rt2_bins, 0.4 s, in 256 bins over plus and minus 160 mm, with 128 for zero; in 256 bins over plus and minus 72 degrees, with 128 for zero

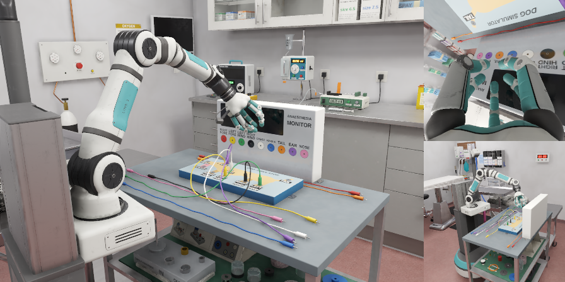R 734 100 225, 54 -36 -76, 80 49 34, 38, tips 0 -27 147, 25 -8 146, 16 22 147, -16 22 146, -26 -8 147. Base. Camera -259 -909 537, 59 77 -26, 79 -61 -2

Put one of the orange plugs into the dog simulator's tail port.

0 149 64 121 98 160 159 193 128 128 128 128 128 128 128 128 128 128 128 128 128 128 128 128 128 128
